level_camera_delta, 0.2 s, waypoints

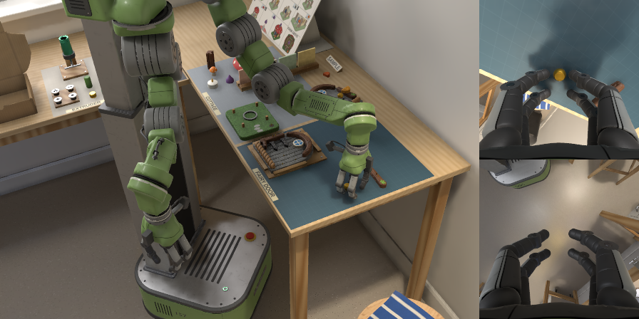R -239 1027 806, 0 100 0, 81 0 -58, 29, tips 18 -22 146, 18 23 147, -18 23 146, -18 -23 146. L 244 1135 1115, 0 100 0, 61 0 79, 29, tips 19 22 146, 18 -22 147, -18 -22 146, -18 21 147. Base. Camera 1915, -5 67 74, 100 7 0

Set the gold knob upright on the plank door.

R500500500500500500501t500500500i500500500m500499500r500500500 L500500501500500500501t500500500i500500500m500500500r500500500 B500500500
